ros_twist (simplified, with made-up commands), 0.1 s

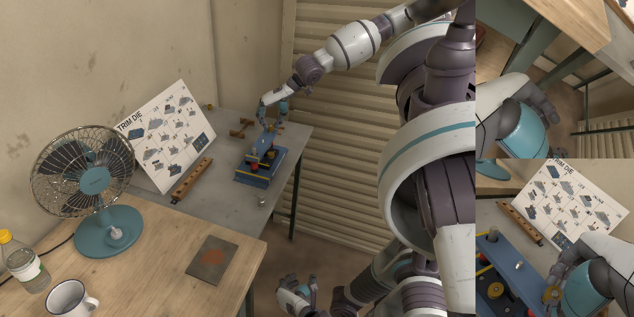R 443 -470 1009, 5 4 -100, 97 22 6, 20, tips 22 37 153, 33 77 154, 8 77 154. L 221 25 778, -20 -90 -39, -87 -2 49, 40, tips 21 -27 153, 30 -88 155, 6 -88 154. Base. Camera 211 596 1695, 26 -74 -62, -95 -31 -4

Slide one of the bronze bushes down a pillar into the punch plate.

right_twist: {linear: {x: 0.001, y: -0.001, z: -0.020}, angular: {x: 0.00, y: 0.00, z: 0.00}}
right_gripper: {position: 0.006}
right_thumb: {thumb_x: 0.000, thumb_y: 0.000, thumb_z: 0.000}
right_index: {index_x: 0.000, index_y: 0.000, index_z: 0.000}
right_middle: {middle_x: 0.000, middle_y: 0.000, middle_z: 0.000}
left_twist: {linear: {x: 0.000, y: 0.000, z: 0.000}, angular: {x: 0.00, y: 0.00, z: 0.00}}
left_gripper: {position: 0.040}
left_thumb: {thumb_x: 0.000, thumb_y: 0.000, thumb_z: 0.000}
left_index: {index_x: 0.000, index_y: 0.000, index_z: 0.000}
left_middle: {middle_x: 0.000, middle_y: 0.000, middle_z: 0.000}
cmd_vel: {linear: {x: 0.000, y: 0.000}, angular: {z: 0.00}}
